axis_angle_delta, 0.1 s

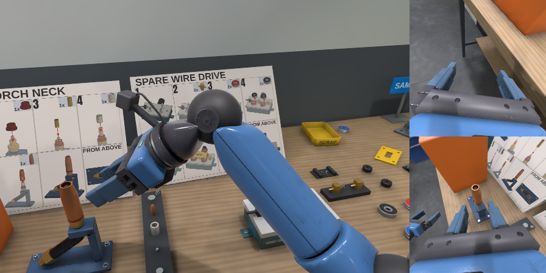R 579 108 190, 50 64 -58, 80 -60 4, 46. L 411 367 -18, 63 53 -57, 64 -77 0, 94. Base. Camera 177 168 479, 74 -48 -47, -54 -84 -1

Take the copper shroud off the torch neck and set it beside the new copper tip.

right position: 0.4 0.6 -0.3; rotation: 0.94 0.00 -0.35 2.9
left position: 0.0 0.0 0.0
base: 0.0 0.0 0.0
